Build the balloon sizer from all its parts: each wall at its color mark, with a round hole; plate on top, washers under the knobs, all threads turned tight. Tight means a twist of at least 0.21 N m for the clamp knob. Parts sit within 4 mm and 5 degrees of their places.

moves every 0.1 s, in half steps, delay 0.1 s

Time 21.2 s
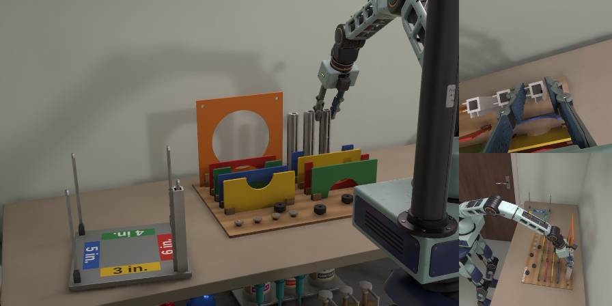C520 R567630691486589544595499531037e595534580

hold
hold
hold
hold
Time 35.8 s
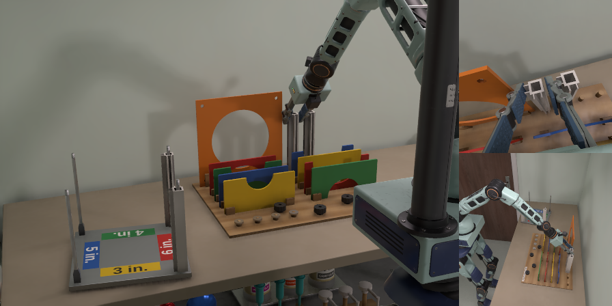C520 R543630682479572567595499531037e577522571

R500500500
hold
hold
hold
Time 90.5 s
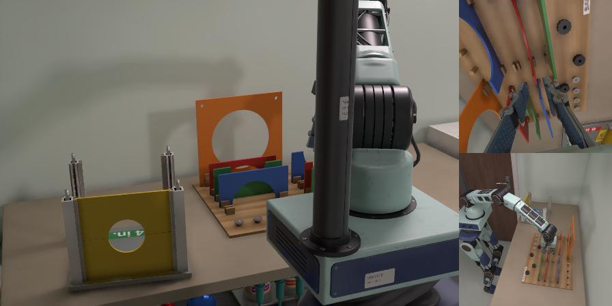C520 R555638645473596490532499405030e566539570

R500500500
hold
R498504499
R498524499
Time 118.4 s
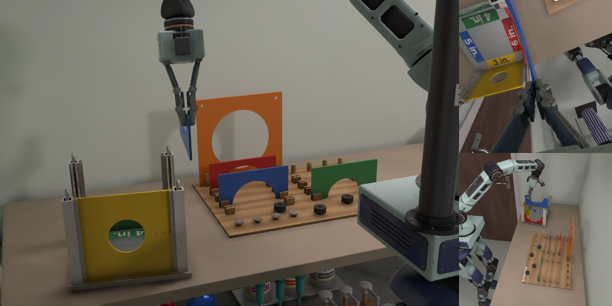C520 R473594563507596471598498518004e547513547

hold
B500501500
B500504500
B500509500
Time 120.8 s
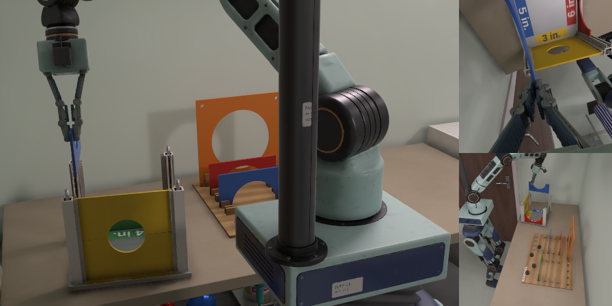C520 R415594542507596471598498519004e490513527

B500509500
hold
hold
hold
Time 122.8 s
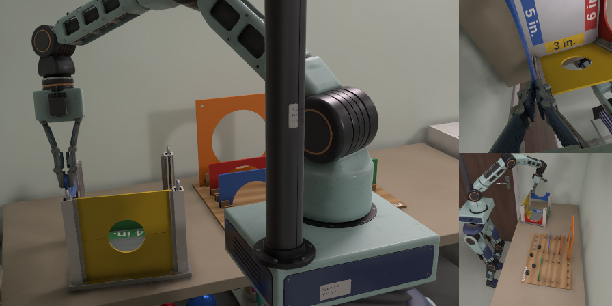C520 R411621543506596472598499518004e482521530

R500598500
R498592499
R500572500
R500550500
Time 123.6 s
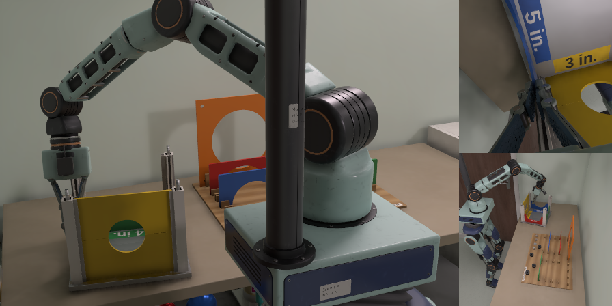C520 R411651543506596472598499518004e475536535

hold
R500500500500500500516
hold
hold
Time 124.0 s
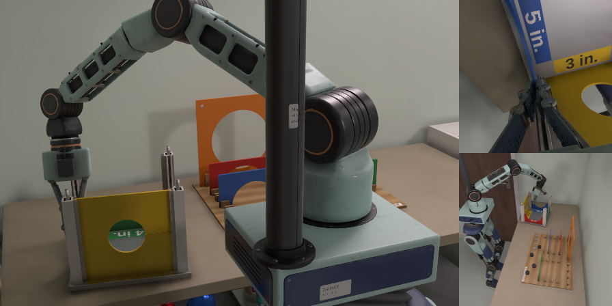C520 R411651543506596472598499518006e475536535

hold
hold
hold
R500476500
R502450501
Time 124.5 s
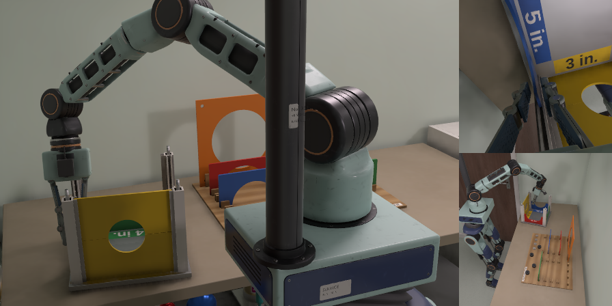C520 R411651543506596472598499518022e475536535

R505428503500502500500e524460496
R513418506500506500500
R532410521500512500500
R552408530500520500500
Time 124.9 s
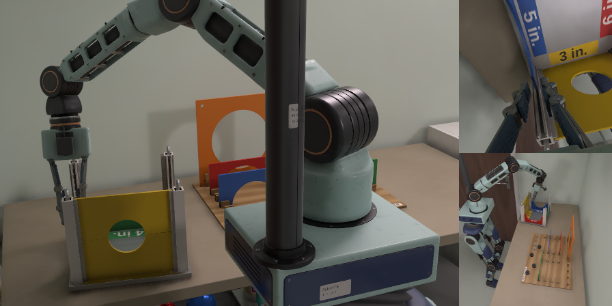C520 R412637544505596472599499516022e480527534

R572418545501526498500
R583434553501530498508
R590452561501532498500
R594464567501534498500
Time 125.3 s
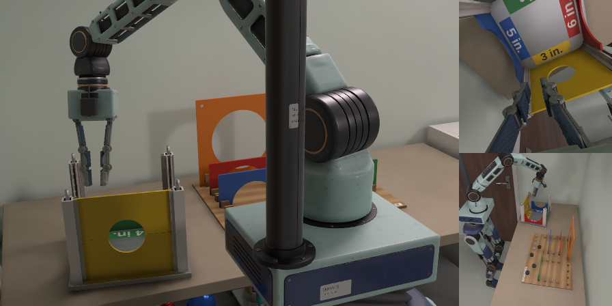C520 R427620552500596473600499498022e495512532

R594476572501536498500
R593484573501538498500
R592494575501538498500
R592502580501538498500
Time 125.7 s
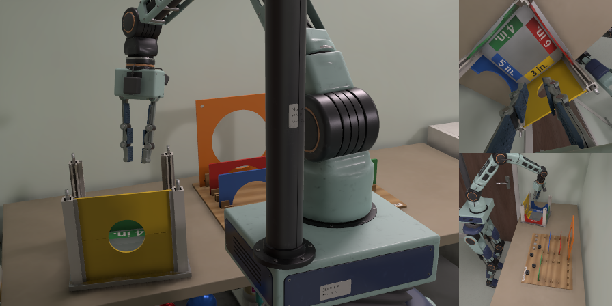C520 R447613568493597475595499470030e508504531

R589512582501538498500
R586518583501540498500
R582526586501540498500
R578532586503540499500e531522536
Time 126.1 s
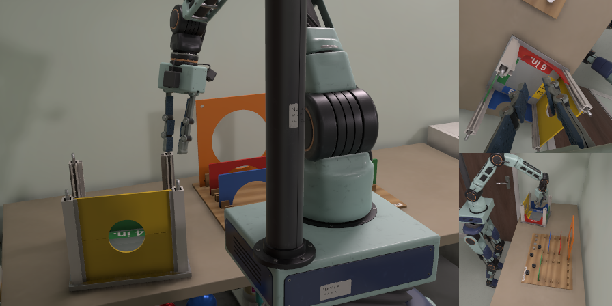C520 R467615585486597478582499443030e517504535

R572540589504540497500e527530540
R567546589502540496500
R560552590502542496500
R555558588504542497500
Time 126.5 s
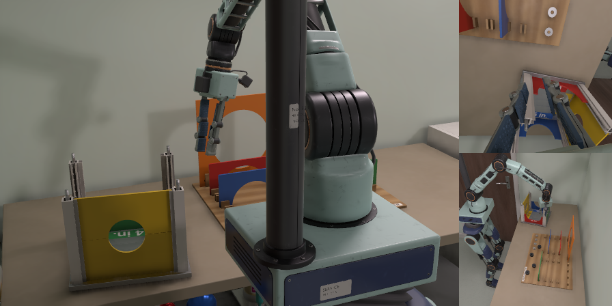C520 R483624604482597484562498421030e522511544

R544556578503536499500
R532550565503530499500
R521536548503522499500
R512522530503514499500
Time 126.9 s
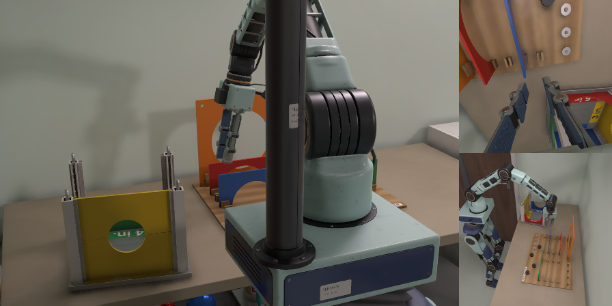C520 R493636621480597490538498408030e524523554

R504510513
hold
hold
hold
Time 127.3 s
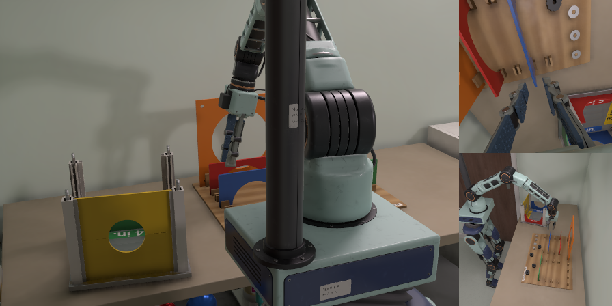C520 R495639625480598492532498405030e524526556

R501522503502502501500
R503544504
R501552503
R499546502
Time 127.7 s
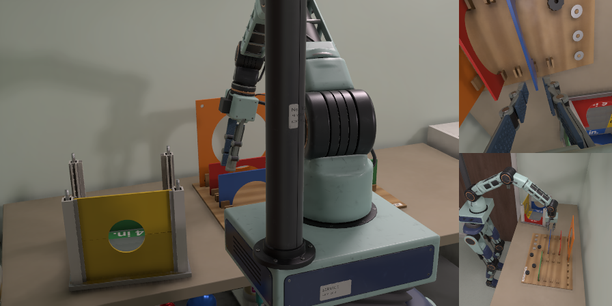C520 R495643625480598493531499405030e524528557

R499538502
R500528500
R500516500
hold
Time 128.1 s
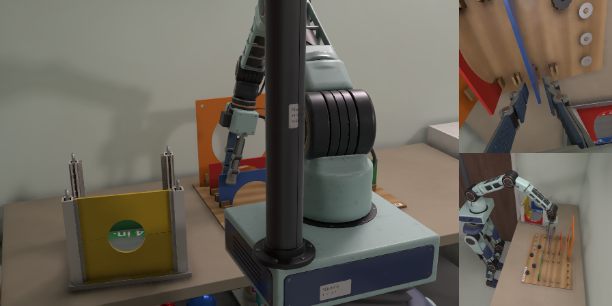C520 R495652626480598493531499405030e524533560

hold
R500498500501500498470
hold
R500500500
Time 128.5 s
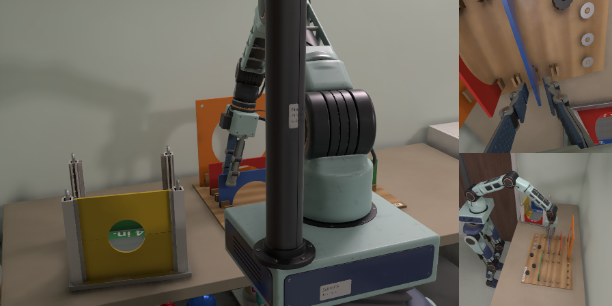C520 R495652625480598493531500405029e524533560

hold
hold
hold
hold
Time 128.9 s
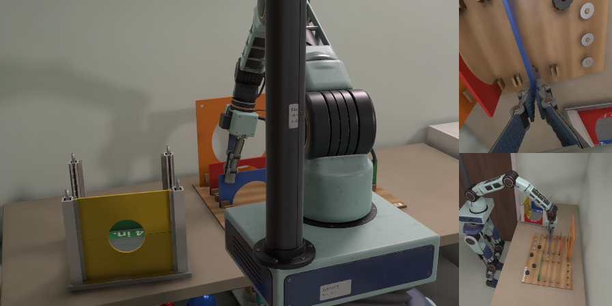C520 R495652625481598493531500405004e523533560

hold
R501478498
R501450494
R503424477500496500500
R502412456500490500500
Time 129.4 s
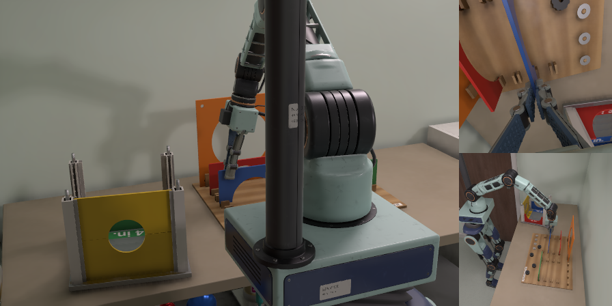C520 R495647625480598494531500405004e524529558

R492404445500482500500
R479402438498476499500
R461406436496470498500
R447414436496468498500
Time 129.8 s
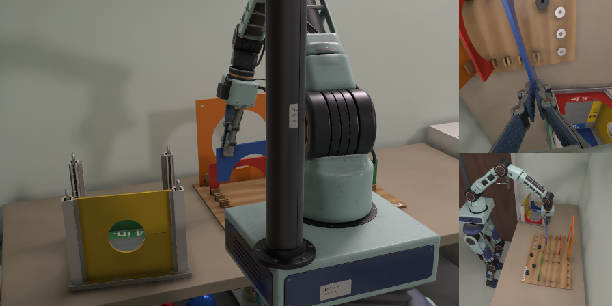C520 R493627614481598492542501409004e525513546

R434424436498466499500
R426432434498464499500
R420442431498464499500e483476467
R414448430497462501500
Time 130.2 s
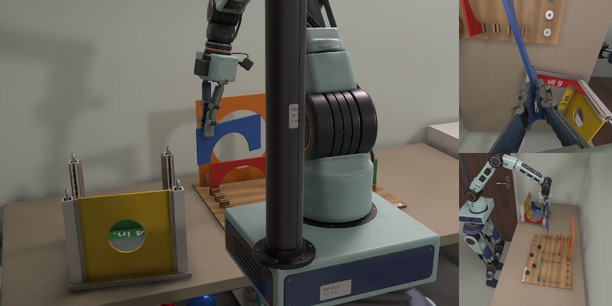C520 R480610600484598487563500423004e521503536

R411456431497462501500
R410462430500462500500
R409468428500460500500
R410474426500460500500
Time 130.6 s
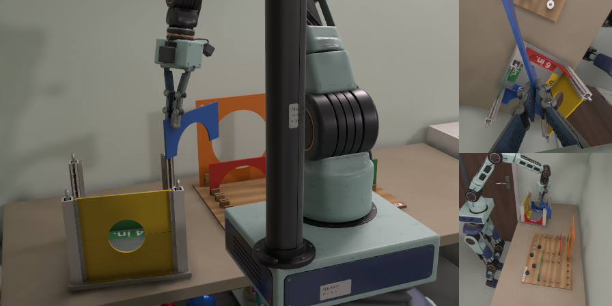C520 R460600585489598482583499444004e515500530

R410480426497462501500
R410482426497462501500
R411484424500460500500
R411488420499460502500
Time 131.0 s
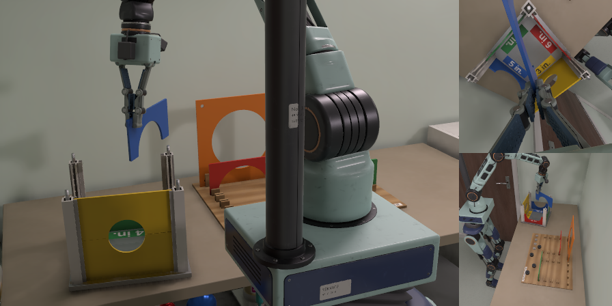C520 R441595569495598479596499471004e507501527

R411492420499460502500
R414492421499462502500
R426496429500466500500
R440498441500472500500
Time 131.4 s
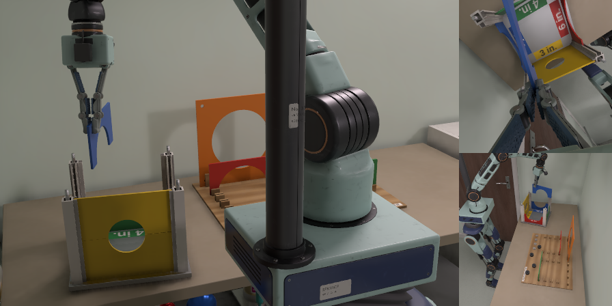C520 R421593552501597478600499501004e495506524

R458498459499480502500
R473498473499488502500
R488500487500494500500
R496500498502498501500
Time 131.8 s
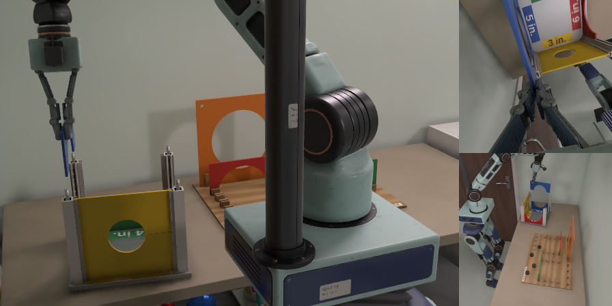C520 R411593542505597478599499517004e488510522

hold
hold
R501522498504500502500
R502546496508500502500
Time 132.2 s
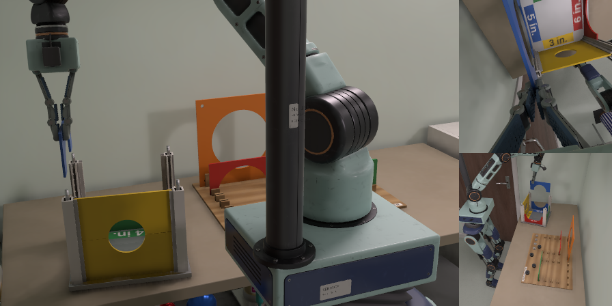C520 R411593542504598478598499518004e488510522

R502548496508500502500
R500534496506500501500
R500526496
R503520495
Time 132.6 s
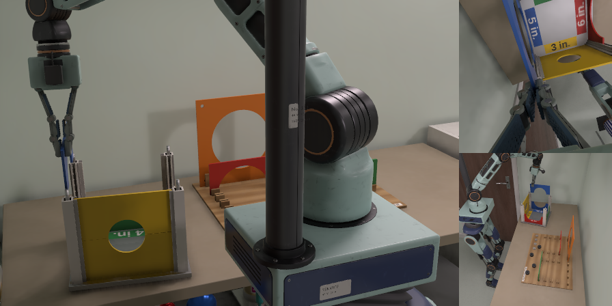C520 R411602541504599483598499518004e488509521

R502518496
R500522500498500499500
R498532504496500500500e494520521
R498546508494500499500
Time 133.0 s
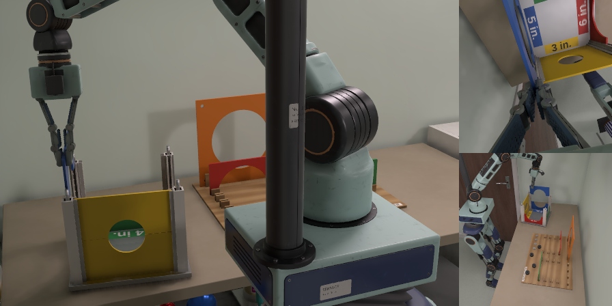C520 R411607540504599483598499518004e487510522

R500558509494500499500
R498566508496500500500
R498560504497500501500
R501548503
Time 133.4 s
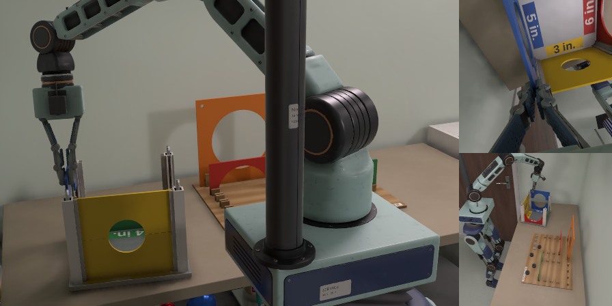C520 R411619542505598479598499518004e484517527

R502534501
R500522500
R500510500
hold
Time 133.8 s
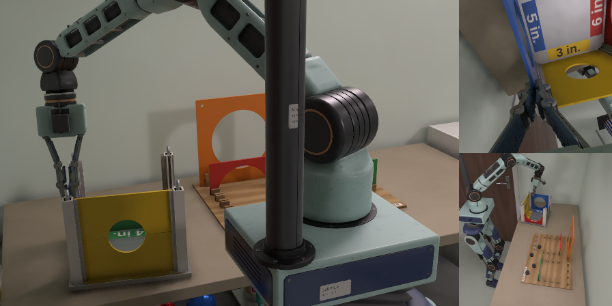C520 R411627542504597478598500518004e482520529

hold
hold
R500500500498500499516
hold
hold
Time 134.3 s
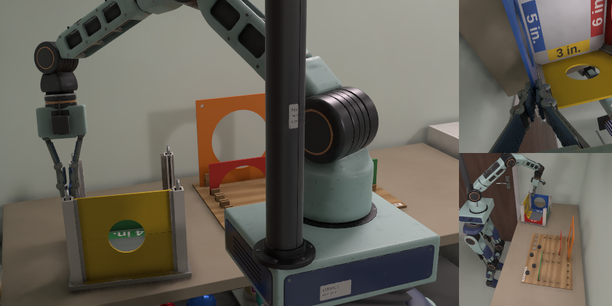C520 R411627542505598478598500518004e482520529

R498500499500500500500
hold
hold
hold
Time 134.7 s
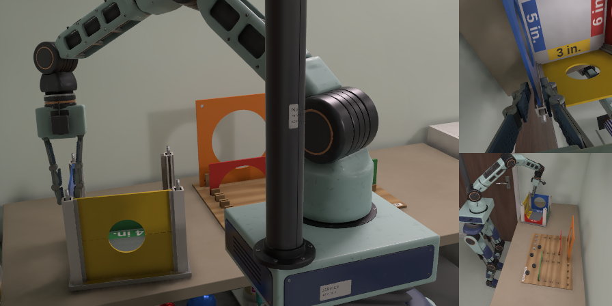C520 R411627542505597478598499518022e482520529

hold
R502476501
R503452504
R509434513502502501500
R521428529500506500500
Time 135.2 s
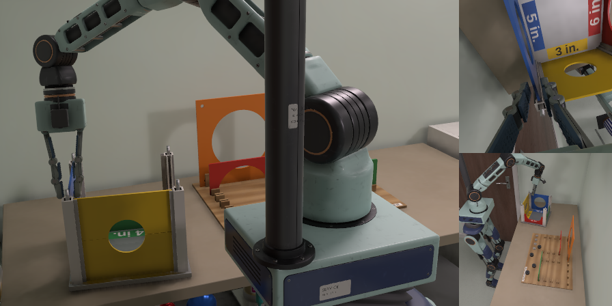C520 R411622542505597478598500518022e483518528

R542432555503512499500
R557440578503520499500
R564454590503526499500
R570468597504530500508
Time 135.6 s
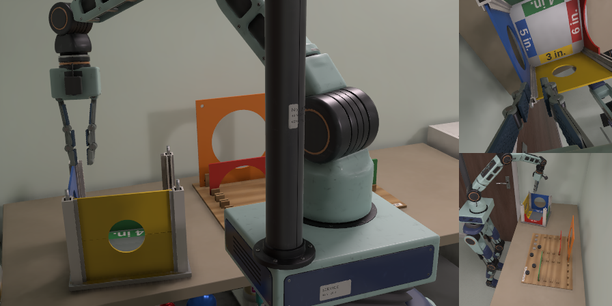C520 R419608553502598480600499509022e492511528

R572484598504532500500
R572494598505534498500
R570502602505538498500
R571510600505538498500
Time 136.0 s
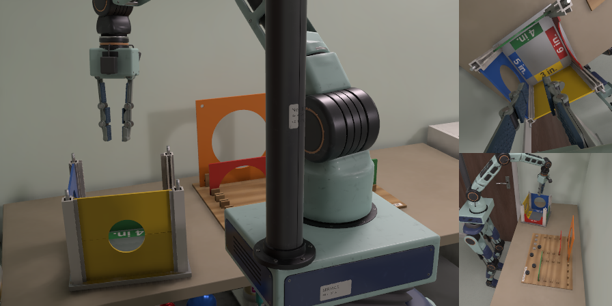C520 R435603575498599483599500485030e500508532

R572520598508538497500
R569528599508538497500e523518534
R568534597506540496500
R568538597506540496500
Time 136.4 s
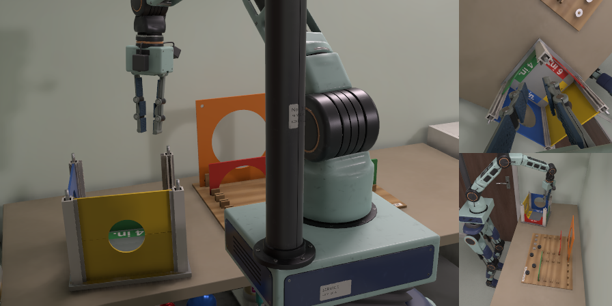C520 R450607596495599489590499457030e506511538

R567544594506540496500
R567548594506542496500
R565554593507542495500
R564556590505542494500
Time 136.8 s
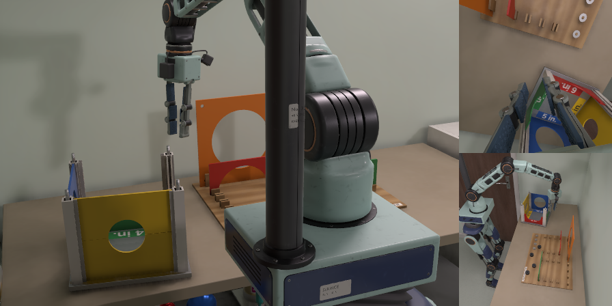C520 R465616617495600494573499431030e508520547

R564560588504542496500
R561562584504540496500
R555558574505536494500
R545550563504530496500
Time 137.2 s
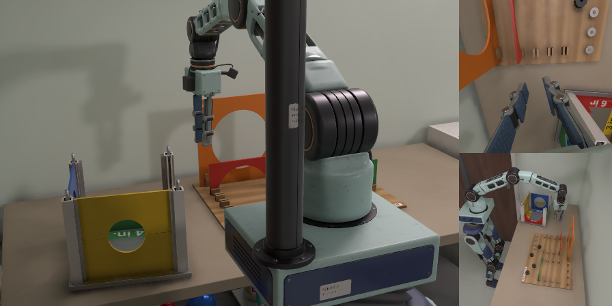C520 R479629636498600497548498412030e510536558

R530534544504522497500
R520522528504514497500
R507510513
hold
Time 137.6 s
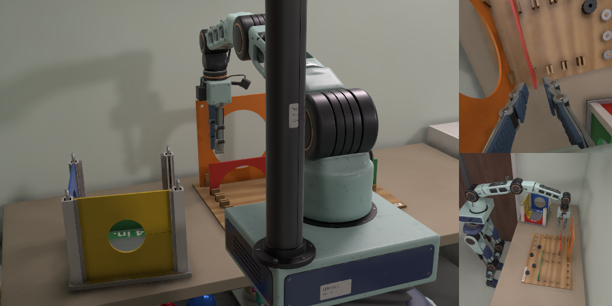C520 R487637646501600499532499405030e511551563

hold
hold
R499524502498500499500
R498548504496500498500
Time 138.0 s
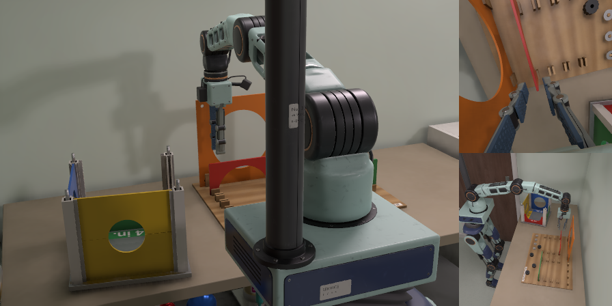C520 R487637646501600500532500405030e511551563

R499558502
R499550502
R500538500
R500530500
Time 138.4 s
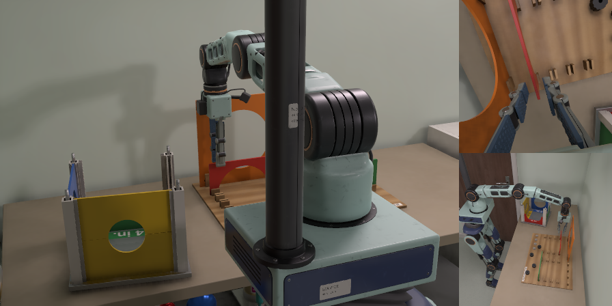C520 R487648647502600498532498405030e511561565

R500518500
hold
hold
R499498502500500500470
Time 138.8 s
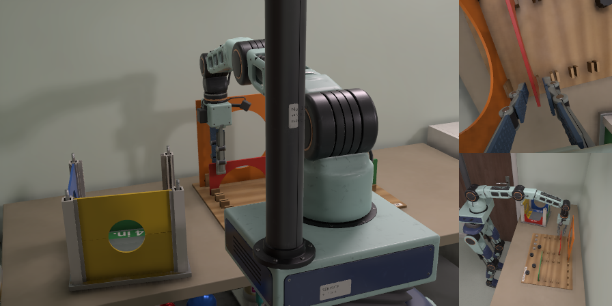C520 R487652647502600498532498405030e510563566

hold
R500500500
hold
hold
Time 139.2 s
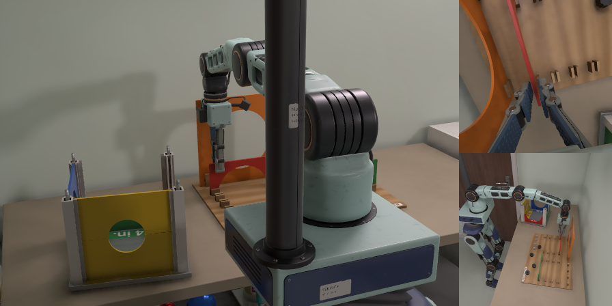C520 R487652647502600498532498405007e510564566

hold
hold
hold
R500478500
R500454496
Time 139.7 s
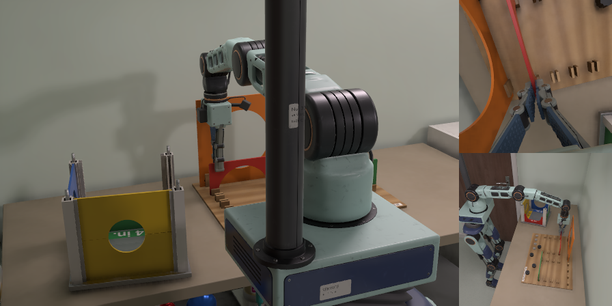C520 R487652647502600498532498405004e510564566

R499440475500494500500
R499438453498490499500
R496434433501482498500
R489432414500472500500
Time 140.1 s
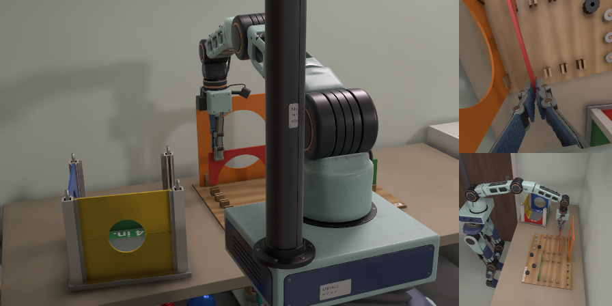C520 R487641642502600499535498406004e510546562

R485434401498464499500e512378436
R482440397496460498500
R479444398496458498500
R479444395498456499500
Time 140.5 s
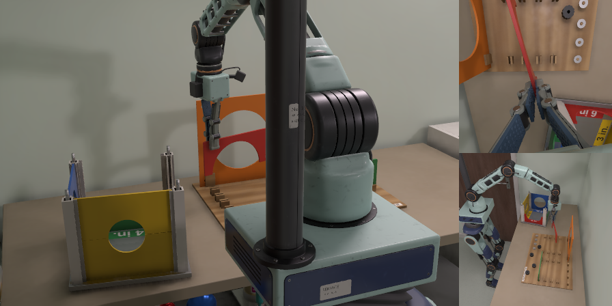C520 R484627622502600500557499418004e512519548

R479446395498454499500
R477448394496452498500
R476450396496452498500
R474452395498452499500
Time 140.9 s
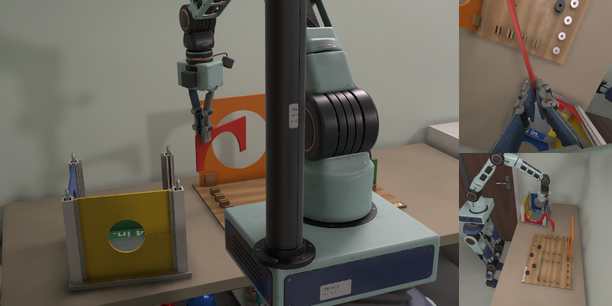C520 R479614600501600501582499442004e515501531

R474452395498450499500
R474452395496450498500
R472454394496450498500
R474456395498450499500
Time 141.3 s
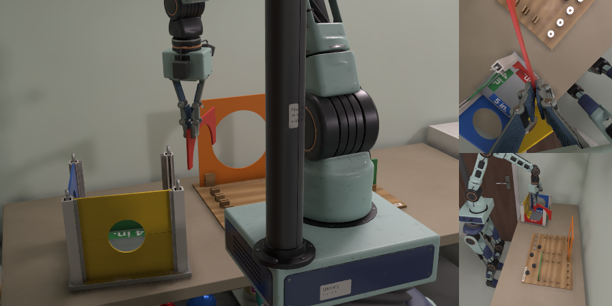C520 R473604577501600502597499476004e520491515

R476458405498456499500
R478464420496462498500
R483476440496470498500
R488484461497480501500
